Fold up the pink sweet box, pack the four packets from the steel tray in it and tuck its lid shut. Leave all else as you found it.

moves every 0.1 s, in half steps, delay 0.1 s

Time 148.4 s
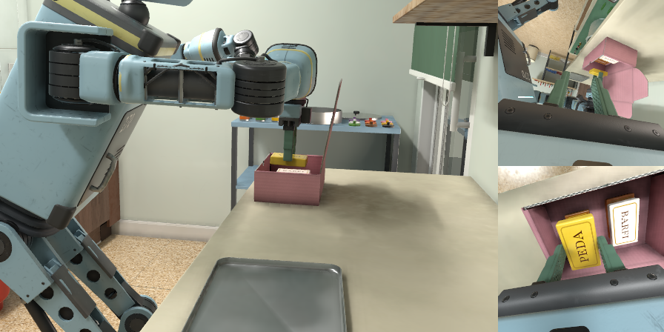C512 R530560572500600500518500598052e508514498 L501529656497564423600504499036e428507715

R500560500
R498554500
R498540500
R500526500
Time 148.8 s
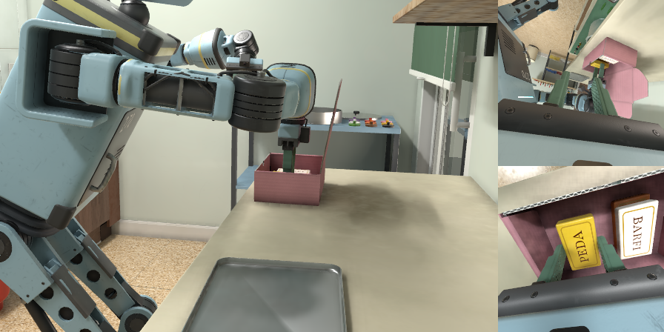C512 R529573572499600500518500598052e507521497 L501529656497564423600504499036e428507715

R500512500
hold
hold
R502500500
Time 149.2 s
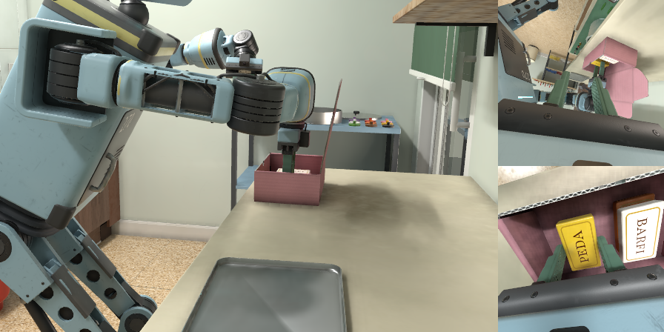C512 R529574572500600500518500598052e507522498 L500529656497564423600504499036e428507715

hold
hold
hold
R500500500500500500514
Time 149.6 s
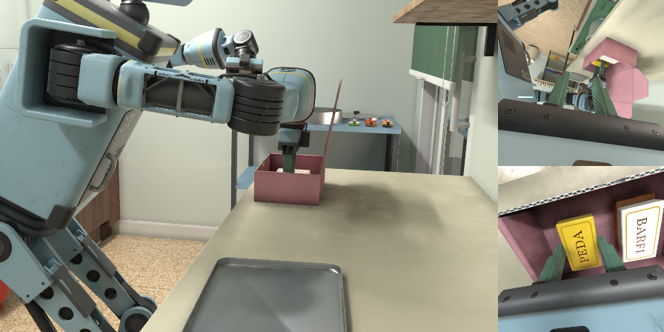C512 R530574572500600500518500598052e507522498 L501529656497564423600504499036e428507715

hold
hold
hold
hold
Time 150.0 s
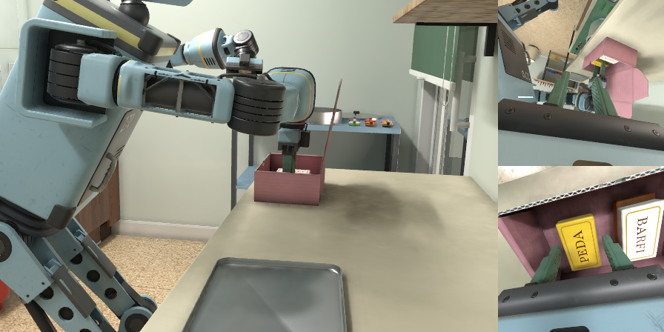C512 R530574572500600500518500598066e507522498 L501529656497564423600504499036e428507715

R498480500
R498452500
R484424504
R464406506500498500500
